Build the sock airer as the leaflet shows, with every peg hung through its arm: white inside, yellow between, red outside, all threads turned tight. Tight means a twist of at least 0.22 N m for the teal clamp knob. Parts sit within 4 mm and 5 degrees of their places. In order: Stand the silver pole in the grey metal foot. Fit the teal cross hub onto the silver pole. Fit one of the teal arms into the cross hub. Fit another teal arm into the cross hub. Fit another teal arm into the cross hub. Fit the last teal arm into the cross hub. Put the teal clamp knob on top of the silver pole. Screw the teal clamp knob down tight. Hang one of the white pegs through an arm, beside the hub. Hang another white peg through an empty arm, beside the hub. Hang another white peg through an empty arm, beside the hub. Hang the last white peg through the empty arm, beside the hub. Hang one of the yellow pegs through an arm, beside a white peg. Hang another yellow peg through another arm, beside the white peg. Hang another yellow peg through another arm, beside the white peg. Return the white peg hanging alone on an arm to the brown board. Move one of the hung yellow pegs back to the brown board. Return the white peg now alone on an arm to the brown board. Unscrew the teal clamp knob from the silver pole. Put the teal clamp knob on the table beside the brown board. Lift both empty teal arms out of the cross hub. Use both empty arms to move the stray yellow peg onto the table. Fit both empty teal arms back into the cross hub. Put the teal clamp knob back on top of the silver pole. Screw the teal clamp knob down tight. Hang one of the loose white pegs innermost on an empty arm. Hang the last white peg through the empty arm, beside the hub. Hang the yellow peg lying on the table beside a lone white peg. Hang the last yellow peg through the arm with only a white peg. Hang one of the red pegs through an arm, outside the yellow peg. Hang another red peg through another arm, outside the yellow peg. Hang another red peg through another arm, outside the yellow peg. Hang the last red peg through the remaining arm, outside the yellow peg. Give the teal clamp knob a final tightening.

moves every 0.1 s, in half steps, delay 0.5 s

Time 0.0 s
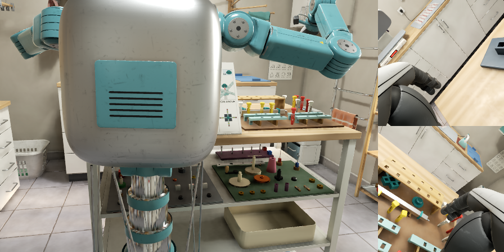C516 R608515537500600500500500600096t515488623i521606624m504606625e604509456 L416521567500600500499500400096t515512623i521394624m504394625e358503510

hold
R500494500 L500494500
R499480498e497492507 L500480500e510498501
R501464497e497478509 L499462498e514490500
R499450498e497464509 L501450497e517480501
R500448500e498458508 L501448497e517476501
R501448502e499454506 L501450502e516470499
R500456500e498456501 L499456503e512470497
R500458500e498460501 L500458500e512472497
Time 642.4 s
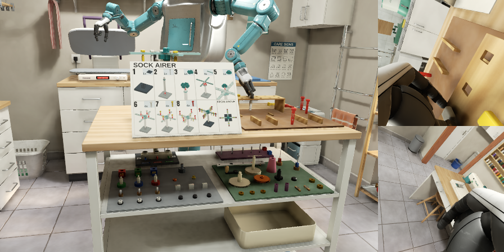C516 R362496713497600496441495420027t515518624i515576625m506544575e396475800 L576560600541591508481500598011t513471624i515433626m507457574e596458628

Lt502494500
Lt502497499i500502499
Lt502493498i501507499m500500499
L502502499t502489496i501511497m500500497
Lt503488496i502512497
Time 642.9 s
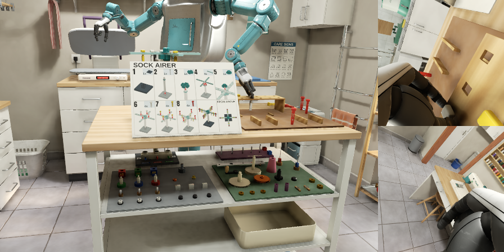C516 R362496713497600496441495420027t515518624i515576625m506544575e396475800 L576560600541591508481500598008t514468625i515433626m507457574e596458628

Lm500500497
Lm500500497
Lm500500497
Lm500500497
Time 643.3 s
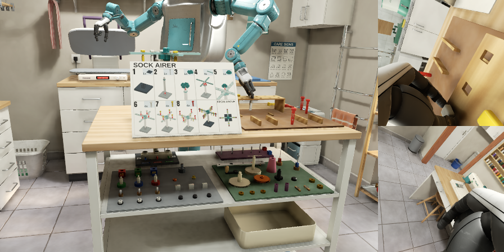C516 R362496713497600496441495420027t515518624i515576625m506544575e396475800 L576560600541591508481500598006t513466625i515433625m507457574e596458628

hold
L500500500m500500497
L500486500
L500468500t502490497i501512497m500500497
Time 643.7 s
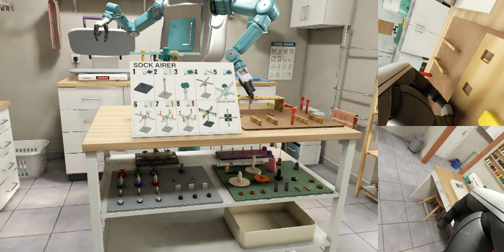C516 R362496713497600496441495420027t515518624i515576625m506544575e396475800 L576560600541591508481500598004t514464624i516433626m507457570e596458628

L500444500t501492498i500509498
L498426501t501495499i500506499m500499498
L496414501m500499500
L486414504t501494498
L456420513500498500500t500492498i501508498
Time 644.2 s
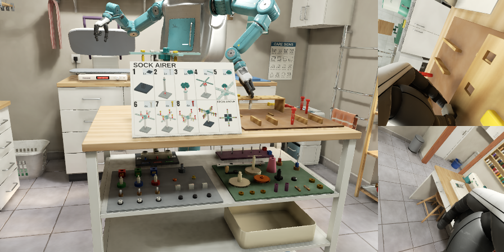C516 R362496713497600496441495420027t515518624i515576625m506544575e396475800 L576558600541591508481500598004t515464624i516434625m507457566e597458628

L424426520500494500500t500491497
L405430523500492500500t501490497i502510497m500500499
L401432525500492500500i502511497
L401434525500492500500m500499499
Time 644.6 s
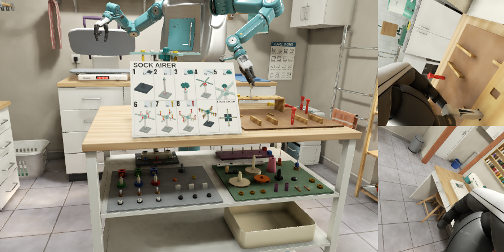C516 R362496713497600496441495420027t515518624i515576625m506544575e396475800 L576542600541591508481500598005t515465625i515434626m507456564e604451635

L404436526502492499500t501490497
L410440524502492499500e414488437
L418446521500494500500e408458441
L420444520500494500500e399434447
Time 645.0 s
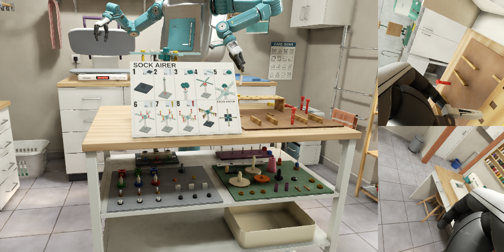C516 R362496713497600496441495420027t515518624i515576625m506544575e396475800 L560527604540591509477501597004t514465624i515435625m507456564e602450633

Re500498500 L414438522500492500500e387422458
L406434525500492500500e377408471
L401434525500492500500t501491498i501509498e372400489
L400438526500492500500t501490497i501510497e376396509
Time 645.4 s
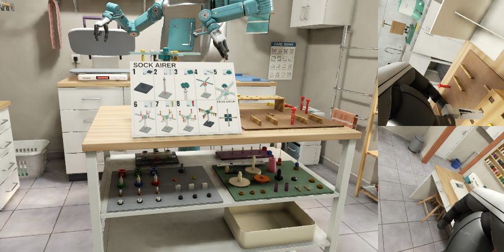C516 R362496713497600496441495420027t515518624i515576625m506544575e396475800 L541514610539591511472500596005t514465624i516435625m507455563e587451620

L398444527501492502500e379396528
L402452527501492502500e391422535
L409464525501492502500e402446537
L419482523501494502500e416470532
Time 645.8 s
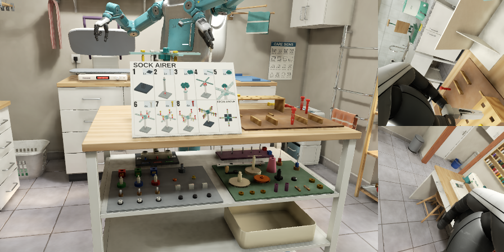C516 R362496713497600496441495420027t515518624i515576625m506544575e396475800 L522501615538592512468501595005t514465624i516435625m507455563e564435611

L433494518500496500500e432490524
L448502513501496502500
L465504509
L482506505t500491497i501509498
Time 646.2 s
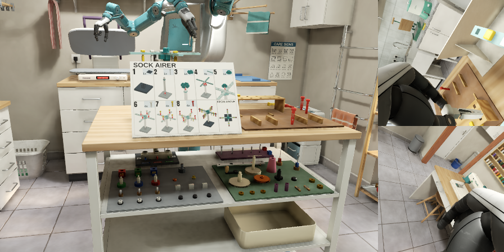C516 R362496713497600496441495420027t515518624i515576625m506544575e396475800 L501489620537592514462501592005t514465624i515435625m507455563e538415616

L492502503t500495499i501506499
L497500499498500501500i501505499m500501501
L500500500t501496499m500501502
Li501505499m500501503
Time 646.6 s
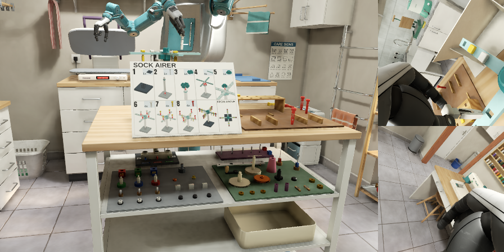C516 R362496713497600496441495420027t515518624i515576625m506544575e396475800 L488488624536592516459501591005t514465624i515435625m507455563e523412621

hold
L499502498498498497500
L499506498496496493500
L500510500496496493500
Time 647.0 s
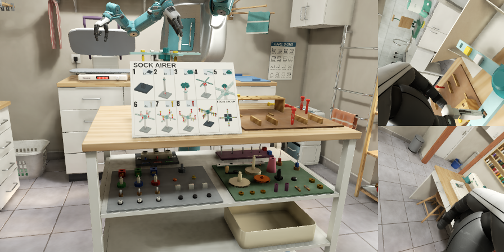C516 R362496713497600496441495420027t515518624i515576625m506544575e396475800 L486489624536592516459501591006t514466625i515435625m507455563e521413622

L500512500496496493500
L500512500
L500512500
L500510500
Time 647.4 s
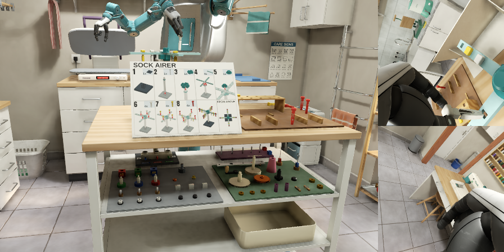C516 R362496713497600496441495420027t515518624i515576625m506544575e396475800 L486489624537592515458502591005t514466625i516435625m507456566e520413622

L500508500
hold
L500502500
hold
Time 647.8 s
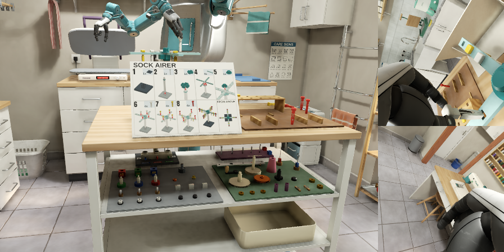C516 R362496713497600496441495420027t515518624i515576625m506544575e396475800 L486491624540591514456506590005t514466625i516435625m507456566e517415622

hold
L500512500
L500526500
L499540498
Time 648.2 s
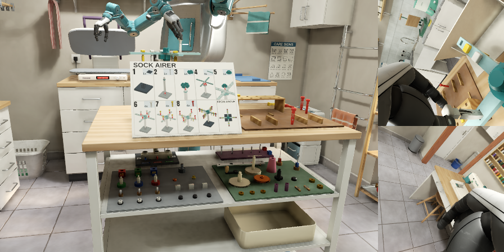C516 R362496713497600496441495420027t515518624i515576625m506544575e396475800 L486493624540591513456506590005t514466625i516435625m507456566e517416622

L499548498
L500548500
L500540500
L500530500
L500520500
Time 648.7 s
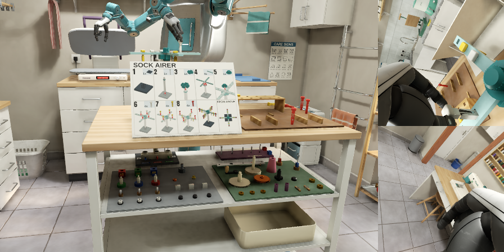C516 R362496713497600496441495420027t515518624i515576625m506544575e396475800 L486496624540591513456506590005t514466625i516435625m507456566e516417622

hold
hold
L500500500
hold
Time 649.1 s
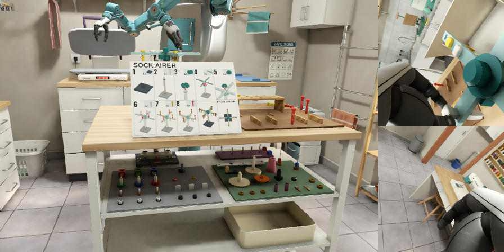C516 R362496713497600496441495420027t515518624i515576625m506544575e396475800 L486506624540591514456506590005t514466625i516435625m507456566e513423621

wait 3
Lt500497499i500502499
Lt499500500i500501500
Lt500501500i500499500
Lt500502500i500498500
Lt500502500i500498500
Lt500503500i500497500
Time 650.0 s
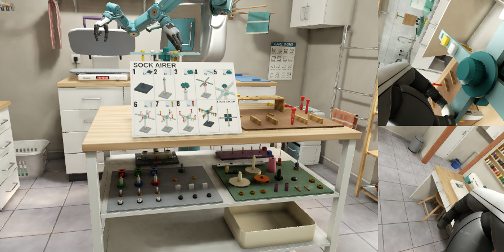C516 R362496713497600496441495420027t515518624i515576625m506544575e396475800 L486507624540591513456506590005t514466625i516435625m507456566e512425621

Lt501509500i500495500m500501503
Li500497500m500501505
Li499500500m499500506
Lm499500505
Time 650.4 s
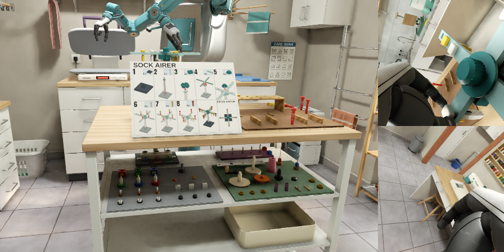C516 R362496713497600496441495420027t515518624i515576625m506544575e396475800 L486507624540591513456506590008t514467625i516433625m507456566e513425621

hold
Lt501500500i500501500m500500502
hold
hold
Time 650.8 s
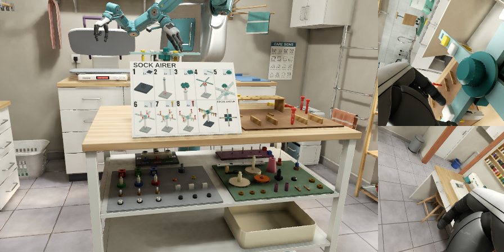C516 R362496713497600496441495420027t515518624i515576625m506544575e396475800 L486507624540591513456506590017t514475625i516429625m507457570e513425621

L500484500
L501466497t500499500i500501500e506474506
L521452488503498498500
L548454478508496497500
L581478463512494499500i500501500
L605510452513494501500
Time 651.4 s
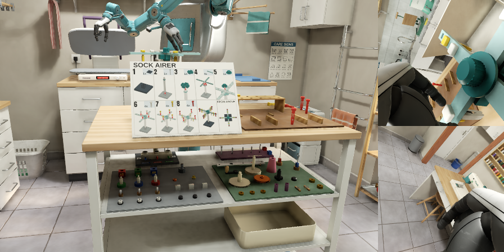C516 R362496713497600496441495420027t515518624i515576625m506544575e396475800 L486507624540591513456506590018t515476625i515430626m506457574e513425621

L611536454511494502500
L610552463507496503500e601520478
L605564473504496499500e591536482
L602570480502498496500e590560483
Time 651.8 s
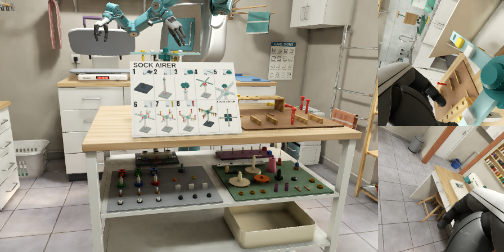C516 R362496713497600496441495420027t515518624i515576625m506544575e396475800 L491499622541590516455504589017t515476625i515430626m506457574e519419620

L600574484500498493500e588578487
L599576486499498491500e582582496
L599578489501498490500e580578504
L600578491501500490500e578574515
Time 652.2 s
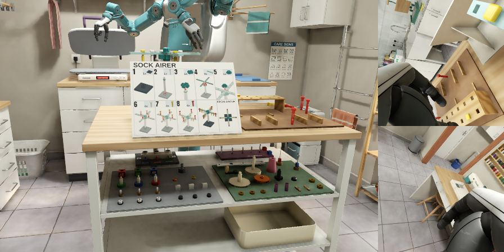C516 R362496713497600496441495420027t515518624i515576625m506544575e396475800 L513505613538589525451497587017t515475625i515431626m506457574e542421613

L599576496501500490500e580572523
L600576505501500490500e576572531
L600572517501500490500e571556534
L601570529501502490500e561548536
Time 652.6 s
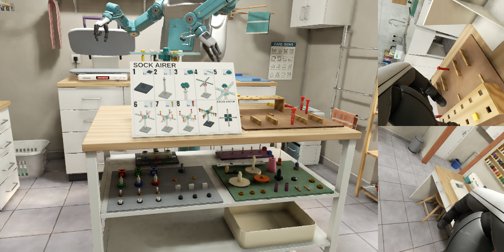C516 R362496713497600496441495420027t515518624i515576625m506544575e396475800 L534520609541587527449498586017t515475625i515431626m506457574e560435611

L597564544503504491500e549538534
L594560557505504489500e547532534
L590554570505504489500e537530530
L586548577506504491500e532526529
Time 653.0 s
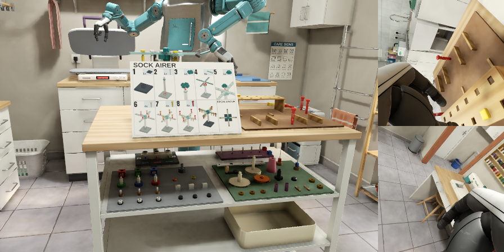C516 R362496713497600496441495420027t515518624i515576625m506544575e396475800 L556536609548583528449500586017t515475625i515431626m506457574e577451615

L582546582506506491500e525526527
L581546585506506491500e519530525
L580546584506506491500e514536524
L580542584508506490500e508538523
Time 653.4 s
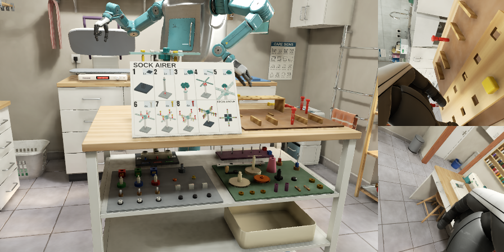C516 R362496713497600496441495420027t515518624i515576625m506544575e396475800 L577550617555579529451502587017t515475625i515431626m506457574e588459622

L574540578506504491500e507540524
L567536571504504492500e503540522
L553530558504504492500
L543524546504504495500
